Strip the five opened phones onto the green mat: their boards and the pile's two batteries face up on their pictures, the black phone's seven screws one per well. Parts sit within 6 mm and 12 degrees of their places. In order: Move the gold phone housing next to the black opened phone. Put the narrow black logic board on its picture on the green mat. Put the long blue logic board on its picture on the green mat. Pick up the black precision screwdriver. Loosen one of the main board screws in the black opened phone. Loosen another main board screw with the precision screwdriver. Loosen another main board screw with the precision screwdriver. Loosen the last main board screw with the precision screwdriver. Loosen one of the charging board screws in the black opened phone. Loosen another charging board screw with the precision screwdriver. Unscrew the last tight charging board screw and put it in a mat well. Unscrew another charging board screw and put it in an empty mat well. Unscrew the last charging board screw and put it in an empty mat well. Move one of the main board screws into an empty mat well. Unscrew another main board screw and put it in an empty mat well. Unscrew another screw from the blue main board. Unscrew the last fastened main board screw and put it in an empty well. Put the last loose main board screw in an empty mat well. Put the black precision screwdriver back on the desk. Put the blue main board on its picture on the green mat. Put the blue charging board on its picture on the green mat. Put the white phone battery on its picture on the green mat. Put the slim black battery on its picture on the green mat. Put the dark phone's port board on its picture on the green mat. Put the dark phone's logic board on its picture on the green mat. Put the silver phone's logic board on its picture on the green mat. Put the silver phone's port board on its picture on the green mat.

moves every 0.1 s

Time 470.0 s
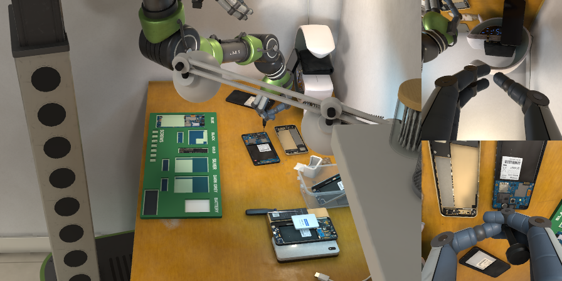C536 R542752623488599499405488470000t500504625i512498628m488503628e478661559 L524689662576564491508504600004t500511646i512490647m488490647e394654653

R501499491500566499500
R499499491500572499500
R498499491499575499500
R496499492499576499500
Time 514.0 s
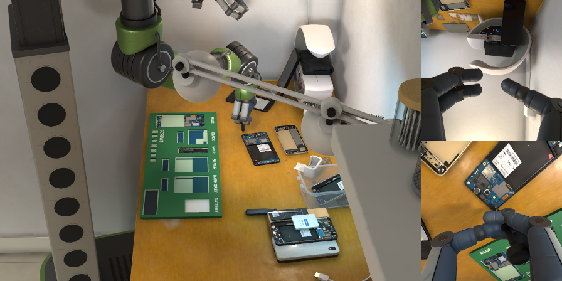C536 R525752620498600499457498410000t500504625i512498628m488503628e465663545 L524689662576564491508504600024t500521630i512480630m488480630e394654653

R502502500
R501503500
hold
R499502499
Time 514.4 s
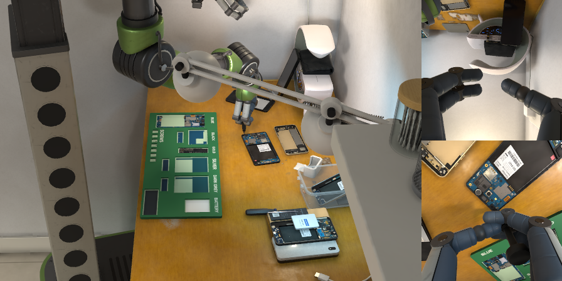C536 R526753620498600499457498410000t500504625i512498628m488503628e466663546 L524689662576564491508504600024t500521630i512480630m488480630e394654653

R499502499
hold
hold
hold
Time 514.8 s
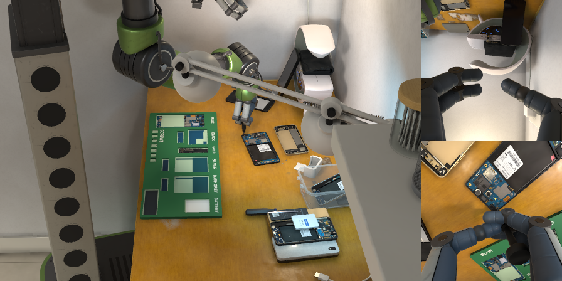C536 R526753620498600499457498410000t500504625i512498628m488503627e466663546 L524689662576564491508504600024t500521630i512480630m488480630e394654653

R499500499
R499498499
hold
R499497500
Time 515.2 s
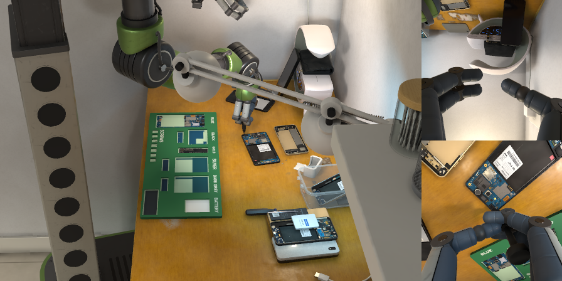C536 R525753620498600499457498410000t500504625i512498628m488503628e465663545 L524689662576564491508504600024t500521630i512480630m488480630e394654653

hold
hold
hold
hold
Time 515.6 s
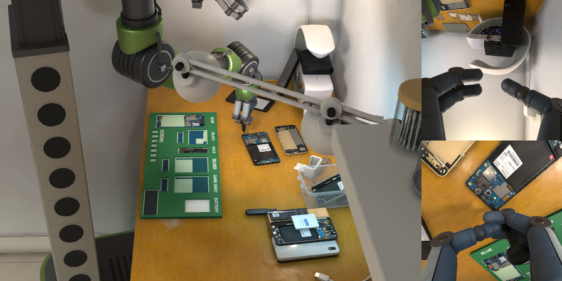C536 R525752620498600499457498410000t500504625i512498628m488503628e465663545 L524689662576564491508504600024t500521630i512480630m488480630e394654653

R499500499
R499501499
R499502499
R499503500
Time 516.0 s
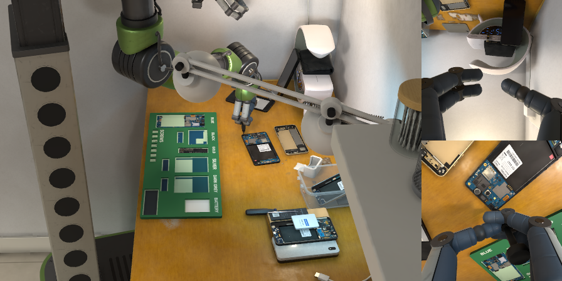C536 R525753620498600499457498410000t500504625i512498628m488503628e465663545 L524689662576564491508504600024t500521630i512480630m488480630e394654653

hold
hold
R499501499
hold
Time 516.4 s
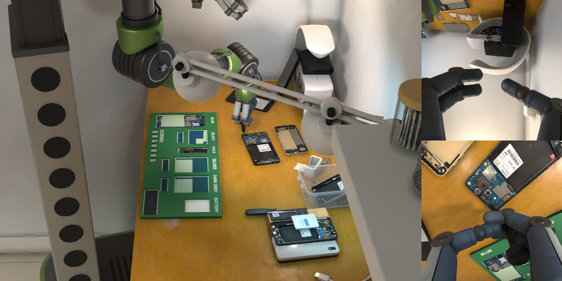C536 R525753620498600499457498410000t500504625i512498628m488503628e465663546 L524689662576564491508504600024t500521630i512480630m488480630e394654653

hold
R498501500500483501500
R497501501500466501500
R495501502500451500500
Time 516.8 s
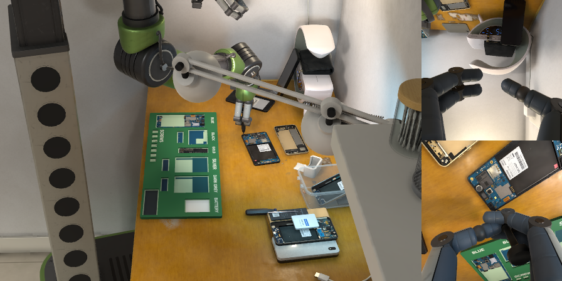C536 R524753620498600498477497403000t500504625i512498628m488503627e466663546 L524689662577564491508504600024t500521630i512480630m488480630e394654653

R494501501501440500500
R493501500501431500500
R493500498501425501500
R493500496501423501500
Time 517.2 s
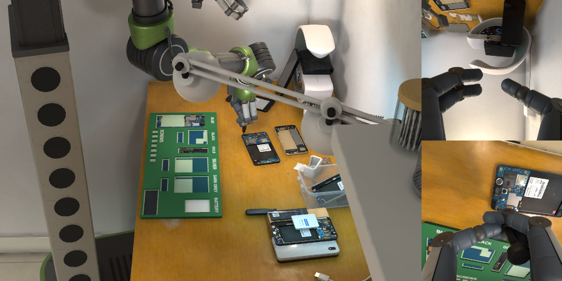C536 R522753620501600497553497416000t500504625i512498628m488503627e472663552 L524689662576564491508504600024t500521630i512480630m488480630e394654653

R494500495500423502500
R495500493500423501500
R497500493499423501500
R498500491499424501500
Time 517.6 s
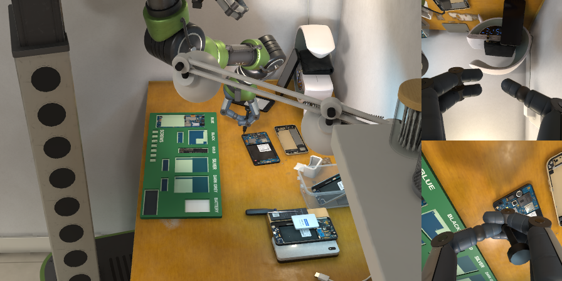C536 R521753618503600499599497489000t500504625i512498628m488503627e481660560 L524689662576564491508504600024t500521630i512480630m488480630e394654653

R500500491499424501500
R501500491499424501500
R503500493498423501500
R504500493498423500500
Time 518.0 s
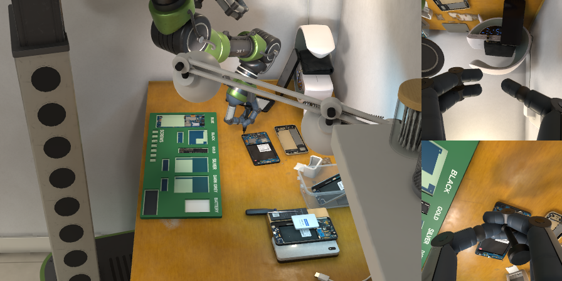C536 R522753616502600502571497570000t500504625i512498628m488503627e484658567 L524689662576564491508504600024t500521630i512480630m488480630e394654653

R506500495498423500500
R507500495499424500500
R507500497499424499500
R507500499499423499500
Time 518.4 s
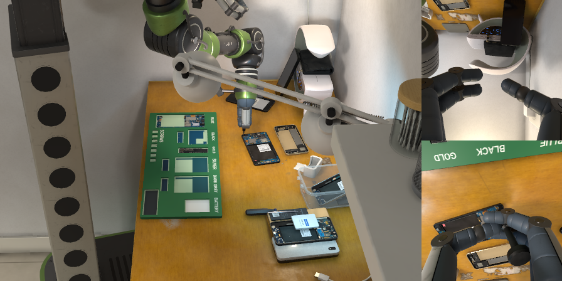C536 R524753615500600503490497599000t500504625i512498628m488503627e480659567 L524689662576564491508504600024t500521630i512480630m488480630e394654653

R507500501499423499500
R507500503500423499500
R506500504500423499500
R504500505501423498500
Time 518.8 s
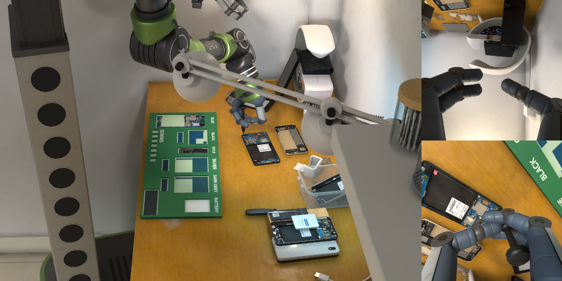C536 R527753616497600502416497554000t500504625i512498628m488503627e473662558 L524689662576564491508504600024t500521630i512480630m488480630e394654653

R502500506501423498500
R500500507501425498500
R500500507501433498500
R499500506501441499500
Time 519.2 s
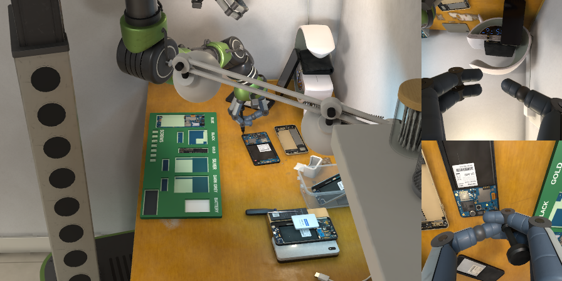C536 R526753618497600500404497473000t500504625i512498628m488503627e467663549 L524689662576564491508504600024t500521630i512480630m488480630e394654653

R499499505502450499500
R499500502502467499500
R499499501502483499500
R499498500
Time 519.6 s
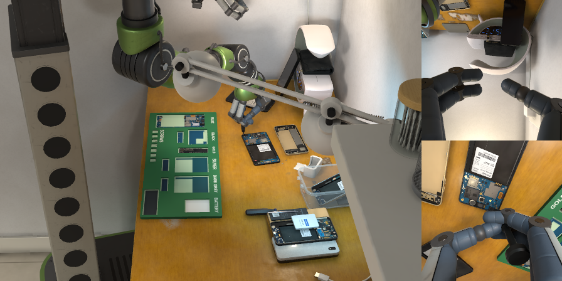C536 R526753619498600500420498440000t500504625i512498628m488503627e465663546 L524689662576564491508504600024t500521630i512480630m488480630e394654653

R499497499t500511491i500488493m500491495
R499495499t500509493i500490494m500493496
R499495499
R500496500
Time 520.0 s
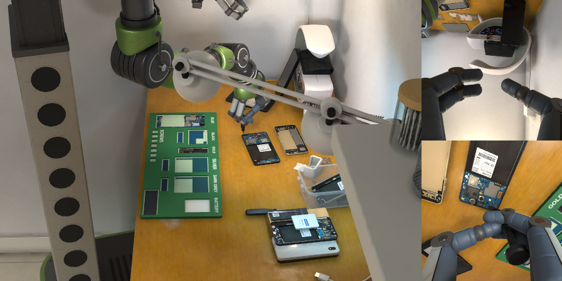C536 R526752619498600500420498439000t500504625i512498628m488503628e465663545 L524689662576564491508504600024t500521630i512480630m488480630e394654653

hold
R500499500
hold
hold
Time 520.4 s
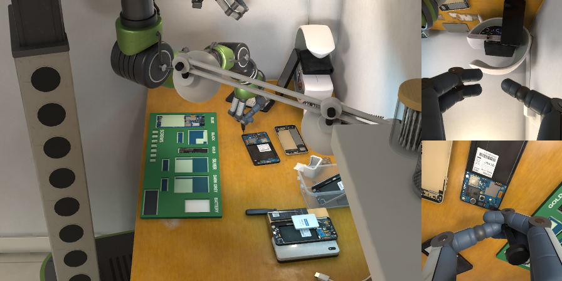C536 R526752619498600500420498440000t500504625i512498628m488503628e465663545 L524689662576564491508504600024t500521630i512480630m488480630e394654653

hold
R499499498500516500500
R500499497500533500500
R501499496500548500500
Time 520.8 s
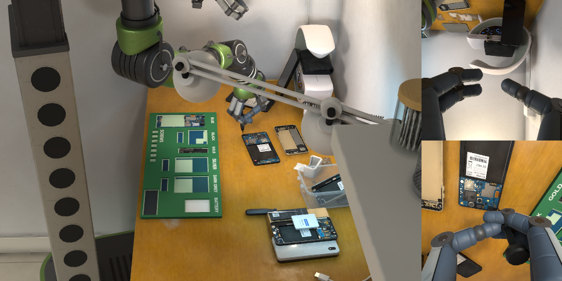C536 R526752618497600500409498458000t500504625i512498628m488503628e465663545 L524689662576564491508504600024t500521630i512480630m488480630e394654653

R502499495500558500500
R501499495500567499500t500510492i500489493m500492495
R500499495500574499500t500512490i500488492m500490494
R498499495500576499500t500514487i500486490m500489492
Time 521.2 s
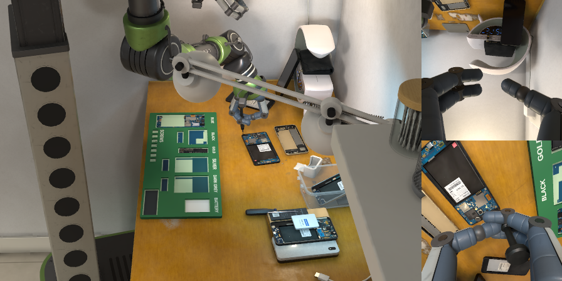C536 R526752617498600503406498534000t500504625i512498628m488503628e469663551 L524689662576564491508504600024t500521630i512480630m488480630e394654653

R497499495499577500500m500488492
R495499495499576500500
R494499496499576501500
R493499497499576501500
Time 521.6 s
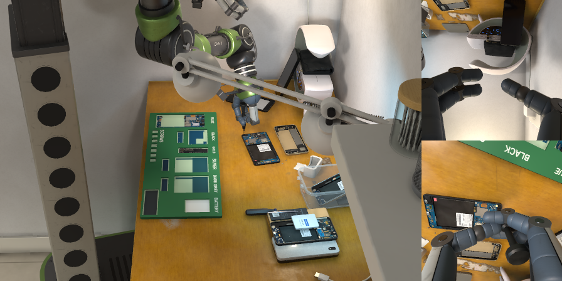C536 R525752615502600503467498594000t500504625i512498628m488503628e476661562 L524689662576564491508504600024t500521630i512480630m488480630e394654653

R492499498500577501500
R492500500500577501500
R492500501500577501500
R493499503500576501500
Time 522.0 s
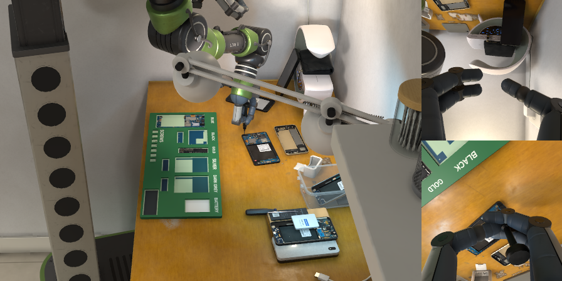C536 R523752616503600501554497584000t500504625i512498628m488503628e482659568 L524689662576564491508504600024t500521630i512480630m488480630e394654653

R495499504500576501500
R496499504500576501500
R497499504500576501500
R498499505501576501500
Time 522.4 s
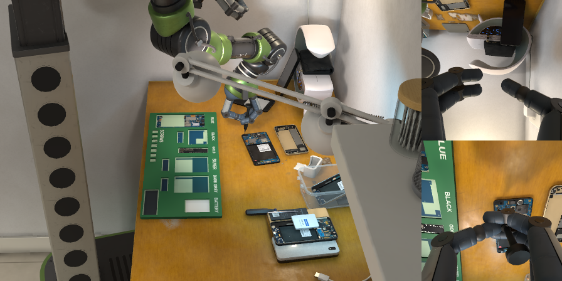C536 R522752617502600498599498511000t500504625i512498628m488503628e484659565 L524689662576564491508504600024t500521630i512480630m488480630e394654653

R500499505501576500500
R501500505501577500500
R502499504501577500500
R503499504501577500500
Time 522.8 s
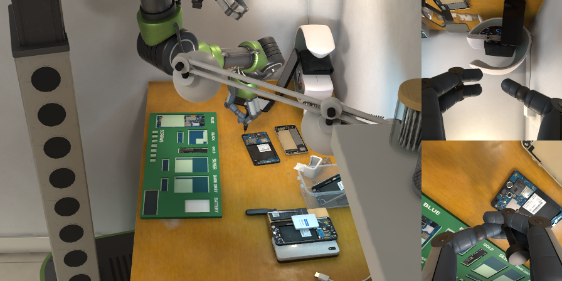C536 R522752619500600497571498429000t500504625i512498628m488503628e477662556 L524689662576564491508504600024t500521630i512480630m488480630e394654653

R504499503501576499500
R505500502500575499500
R505499500501568499500
R505499500501561499500
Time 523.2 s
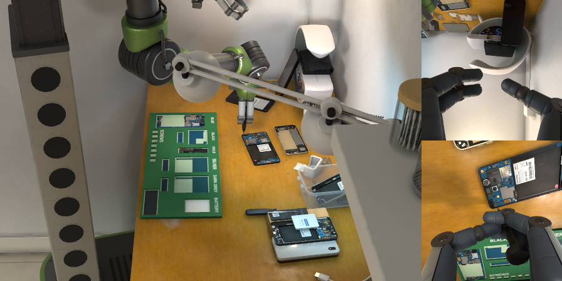C536 R524752620497600497493497400000t500504625i512498628m488503628e468663548 L524689662576564491508504600024t500521630i512480630m488480630e394654653

R504499499501551498500
R502500500501534498500
R501501501
R500502500
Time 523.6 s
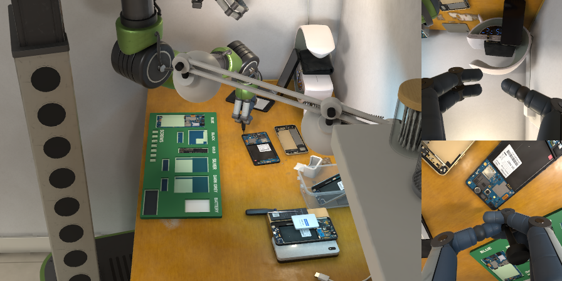C536 R525752620498600499457499410000t500504625i512498628m488503628e465663545 L524689662576564491508504600024t500521630i512480630m488480630e394654653

hold
hold
R499500499500500500500
hold
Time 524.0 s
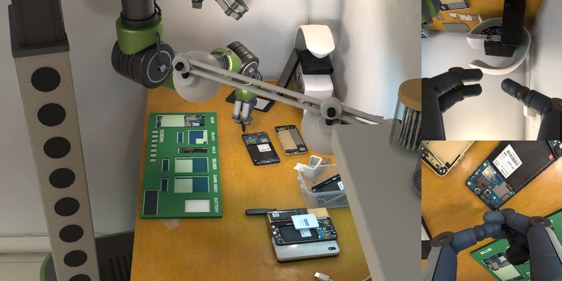C536 R525752620498600499457499410000t500504625i512498628m488503628e465663545 L524689662576564491508504600024t500521630i512480630m488480630e394654653

hold
R500500500
hold
R500501501
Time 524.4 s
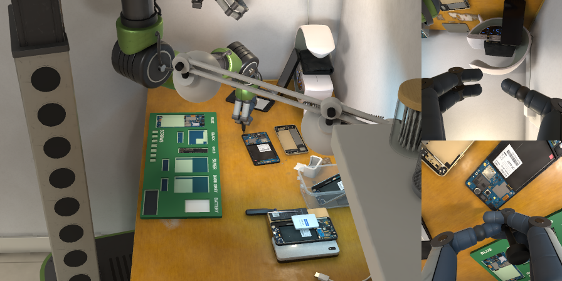C536 R525752620498600499457499410000t500504625i512498628m488503628e465663545 L524689662576564491508504600024t500521630i512480630m488480630e394654653

R500502500
R499503500
hold
hold
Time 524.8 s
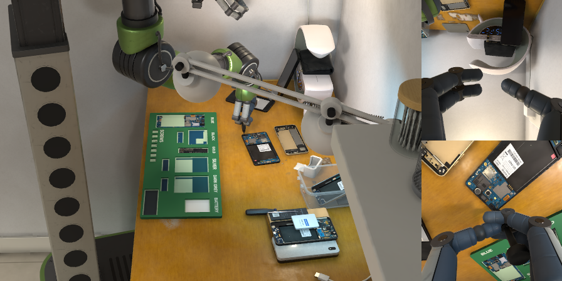C536 R525753620498600499457499410000t500504625i512498628m488503628e465663546 L524689662576564491508504600024t500521630i512480630m488480630e394654653

hold
R498501500499483500500
R497501501500466500500
R495501502500450500500
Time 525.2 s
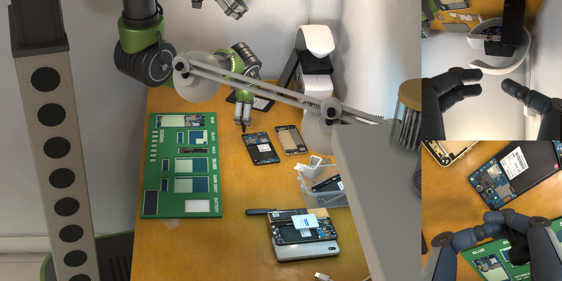C536 R525753620498600498477497403000t500504625i512498628m488503628e466663546 L524689662576564491508504600024t500521630i512480630m488480630e394654653

R495500501501440501500
R493500500501431501500
R493500498501426501500
R493500496501423501500
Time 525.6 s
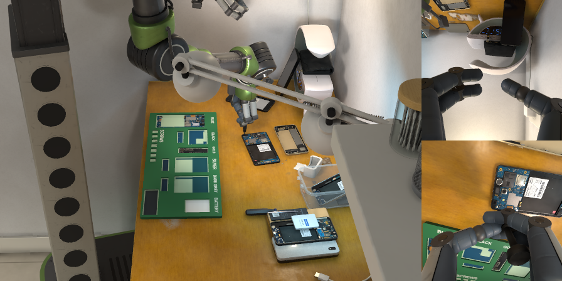C536 R523753620501600497553497415000t500504625i512498628m488503628e472663552 L524689662576564491508504600024t500521630i512480630m488480630e394654653

R494500495500423501500
R495500493500423501500
R496500492500423501500
R498500492499423502500
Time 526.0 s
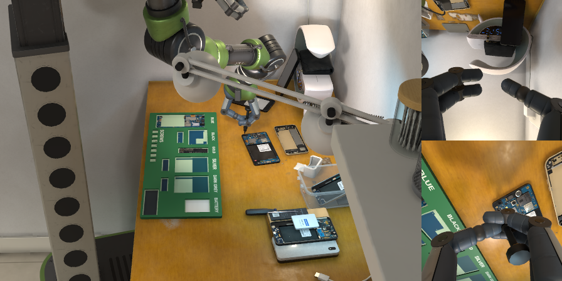C536 R522753618503600499599497488000t500504625i512498628m488503628e481660560 L524689662576564491508504600024t500521630i512480630m488480630e394654653

R500500491499423501500
R501500492498423501500
R503500492499423501500
R504500494498423501500
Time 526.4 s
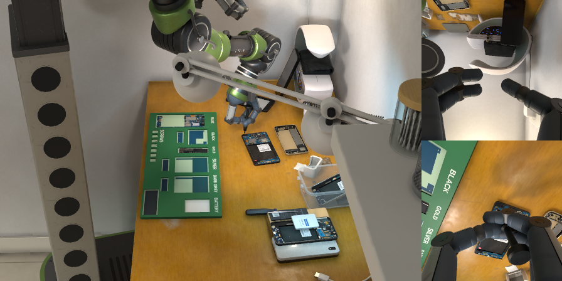C536 R523753616503600502571497570000t500504625i512498628m488503628e484658567 L524689662576564491508504600024t500521630i512480630m488480630e394654653

R505500495498423500500
R506500496498423500500
R507500497499423500500
R507500499499423500500
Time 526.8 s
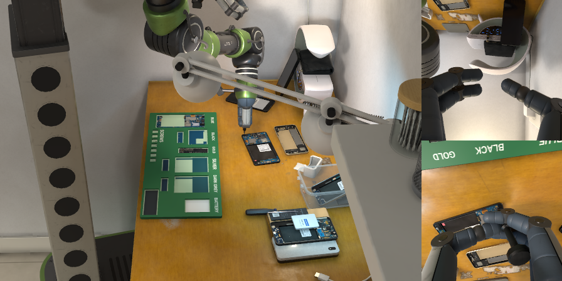C536 R525753615501600503490497599000t500504625i512498628m488503628e480659567 L524689662576564491508504600024t500521630i512480630m488480630e394654653

R506500501499423499500
R506500503499423499500
R505500504500422499500
R504500505500422499500
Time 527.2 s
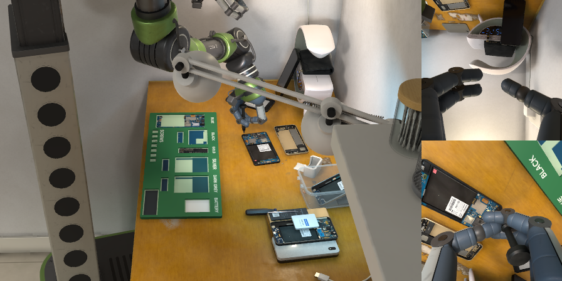C536 R527753617498600502416497554000t500504625i512498628m488503628e473662559 L524689662576564491508504600024t500521630i512480630m488480630e394654653

R502500506500422499500
R500500506501425498500
R499500505501432498500
R499500505501440499500
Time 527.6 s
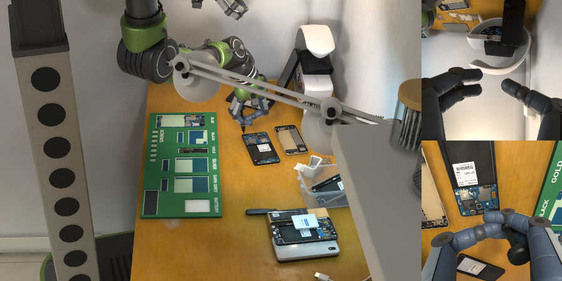C536 R527753619497600500404497473000t500504625i512498628m488503628e467663549 L524689662576564491508504600024t500521630i512480630m488480630e394654653

R499500504501450499500
R499500502502467499500
R499500500502483499500
R499499499
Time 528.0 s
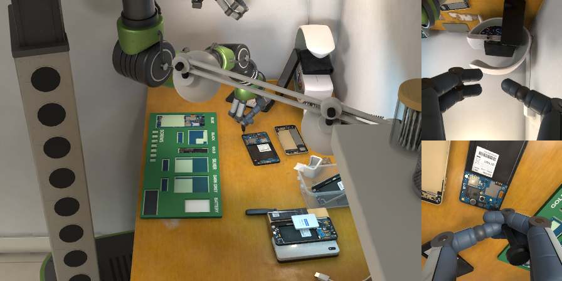C536 R526753619497600500420498440000t500504625i512498628m488503628e466663546 L524689662576564491508504600024t500521630i512480630m488480630e394654653

R499497499
R499495499
R499495500
R499496500
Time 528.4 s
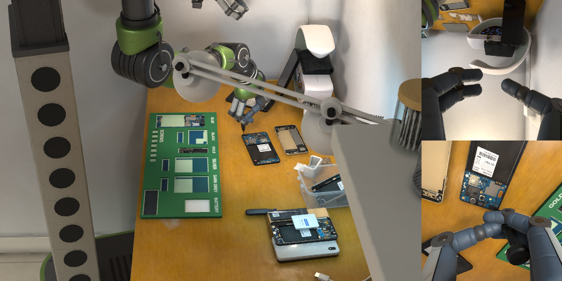C536 R526752619498600500420498440000t500504625i512498628m488503628e465663545 L524689662576564491508504600024t500521630i512480630m488480630e394654653

hold
hold
hold
hold
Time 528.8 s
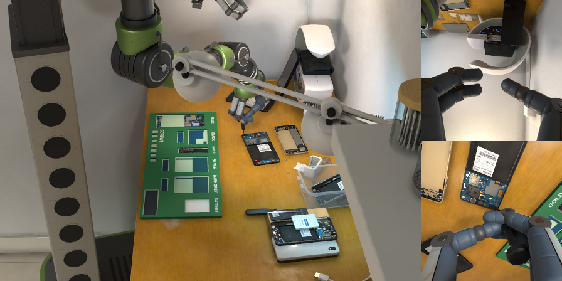C536 R526752619498600500420498440000t500504625i512498628m488503628e465663545 L524689662576564491508504600024t500521630i512480630m488480630e394654653

R500500498500516500500
R501499497500533500500
R502499496500548500500
R502499495500558499500
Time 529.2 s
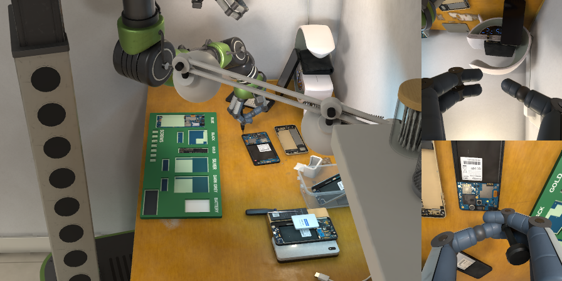C536 R526752618497600501404497473000t500504625i512498628m488503628e466663546 L524689662576564491508504600024t500521630i512480630m488480630e394654653

R502499494500567499500
R501499494500573499500
R499499494500576499500
R497499494499577500500
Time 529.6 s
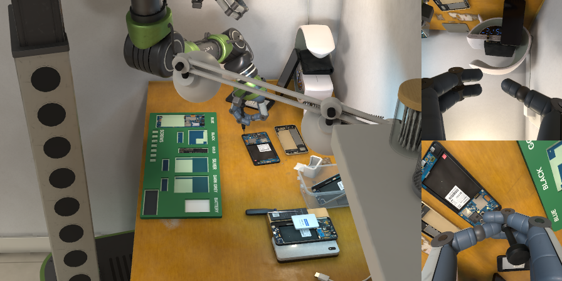C536 R527752616500600503416498554000t500504625i512498628m488503628e470662554 L524689662576564491508504600024t500521630i512480630m488480630e394654653

R494499495499577500500
R493499496499577501500
R492499497499576501500
R492499498500576501500
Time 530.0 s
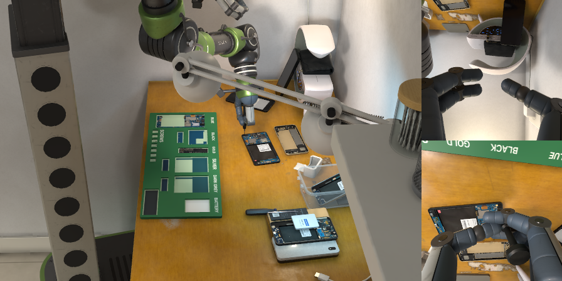C536 R525752615502600502489498599000t500504625i512498628m488503628e477660565 L524689662576564491508504600024t500521630i512480630m488480630e394654653

R492499500500576501500
R492499501500577501500
R493500503500577501500
R494499504500576501500
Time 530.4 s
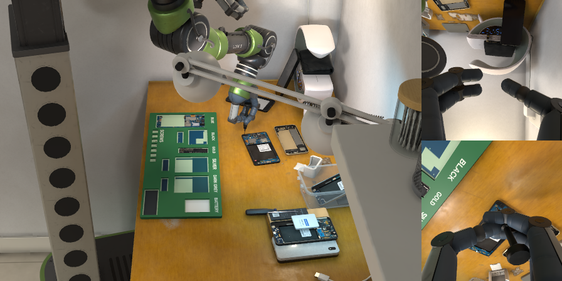C536 R522752616503600500571498570000t500504625i512498628m488503628e483658568 L525689662576564491508504600024t500521630i512480630m488480630e394654653

R495500504501576501500
R496499505501576501500
R498499505501576501500
R500499506500576500500
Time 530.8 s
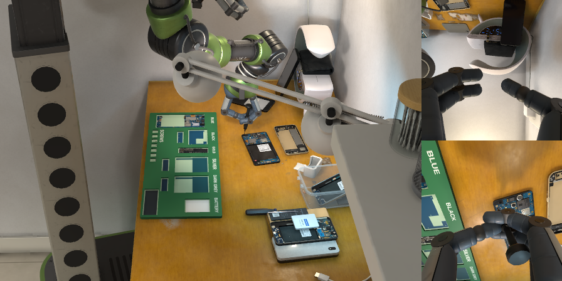C536 R522752618502600498599498489000t500504625i512498628m488503628e483660563 L524689662576564491508504600024t500521630i512480630m488480630e394654653

R501499506500576500500
R502500505501577500500
R504499505501577500500
R504499503501577499500
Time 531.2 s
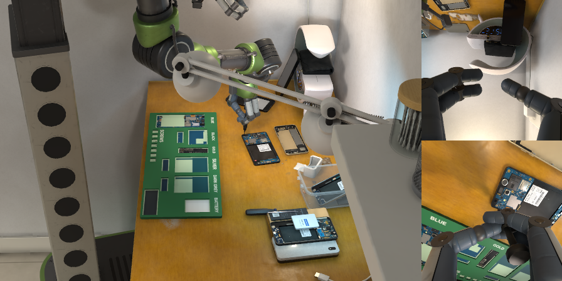C536 R523752620499600497553498415000t500504625i512498628m488503628e475662554 L524689662576564491508504600024t500521630i512480630m488480630e394654653

R505499502501575499500
R505500500501568499500
R505499500501561498500
R505499500501551498500
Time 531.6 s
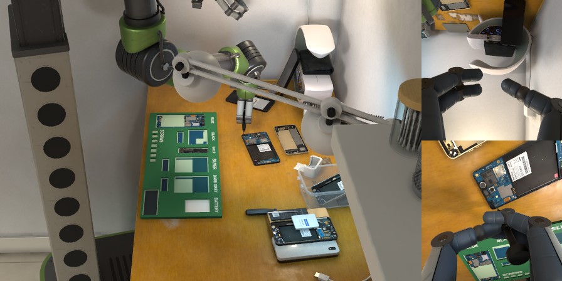C536 R525752620497600498477497403000t500504625i512498628m488503628e467663547 L524689662576564491508504600024t500521630i512480630m488480630e394654653

R503500500501534498500
R501501501501517499500
hold
R499502500
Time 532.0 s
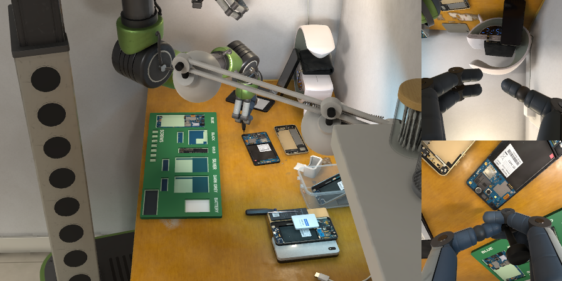C536 R525752620498600499456498410000t500504625i512498628m488503628e465663545 L524689662576564491508504600024t500521630i512480630m488480630e394654653

hold
hold
hold
hold
